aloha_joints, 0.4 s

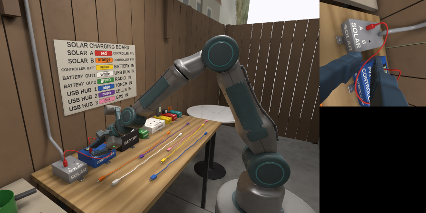R joints -30 21 114 36 -7 96, 621 316 126, 71 32 -63, 70 -35 62, 22. Torso joints 26. Base. Camera -72 662 513, 64 -72 -27, -74 -67 0
[-0.518, 0.361, 1.987, 0.622, -0.124, 1.671, 0.24, 0.026, 0.000, 0.000, 0.000]

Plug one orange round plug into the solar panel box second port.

[-0.488, 0.363, 1.916, 0.528, 0.099, 1.475, 0.24, 0.026, 0.000, 0.000, 0.000]
